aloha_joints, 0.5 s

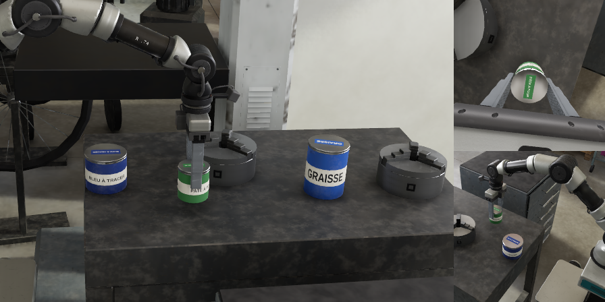R joints -1 50 -1 65 1 65 0, 653 8 89, 0 0 -100, 0 -100 0, 71. Torso joints 245. Camera 417 -1532 900, 18 88 -43, 98 -17 6
[-0.020, 0.878, -0.012, 1.132, 0.011, 1.130, 0.008, 0.56, 0.245]

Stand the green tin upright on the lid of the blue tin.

[-0.124, 0.564, -0.006, 1.488, 0.004, 1.090, 0.117, 0.48, 0.245]
